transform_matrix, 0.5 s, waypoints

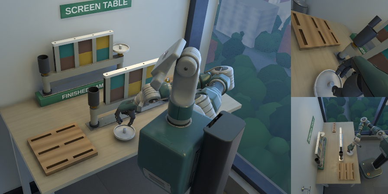R 435 -217 88, 2 1 -100, 95 30 2, 28, tips 15 25 124, 24 69 125, 6 69 125, -10 41 66, -21 39 59. Base. Camera -298 678 1073, 47 -67 -58, -78 -62 7
matrix: -0.300 0.954 0.017 0.435 0.954 0.300 0.015 -0.217 0.009 0.021 -1.000 0.088; gripper: 0.028; thumb: 0.015 0.025 0.124; index: 0.024 0.069 0.125; middle: 0.006 0.069 0.125; ring: -0.010 0.041 0.066; little: -0.021 0.039 0.059
base: 0.000 0.000 0.000

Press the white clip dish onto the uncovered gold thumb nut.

matrix: -0.299 0.954 0.018 0.436 0.954 0.299 0.014 -0.217 0.008 0.021 -1.000 0.057; gripper: 0.029; thumb: 0.015 0.025 0.125; index: 0.024 0.068 0.125; middle: 0.006 0.068 0.125; ring: -0.010 0.041 0.065
